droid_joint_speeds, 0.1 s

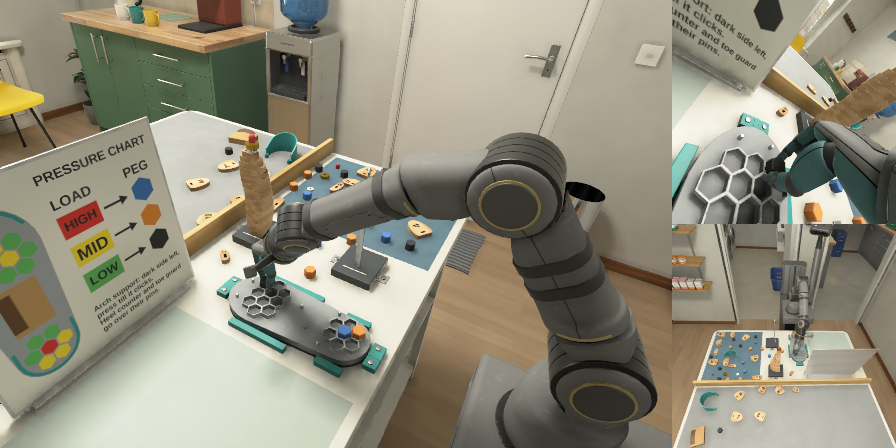R joints -8 30 -7 99 -40 25 65, 582 -22 43, 0 0 -100, 87 -49 0, 8, tips 12 25 104, 13 54 105, 6 37 53. Torso joints 515. Base. Camera 211 438 596, 36 -73 -58, -87 -49 7

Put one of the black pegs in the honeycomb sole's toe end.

[0.00, 0.00, 0.00, 0.00, 0.00, 0.00, 0.00, 1.00, 0.001, -0.028, 0.009, -0.001, 0.025, 0.009, 0.000, 0.000, 0.000, 0.000, 0.000, 0.000, 0.00]
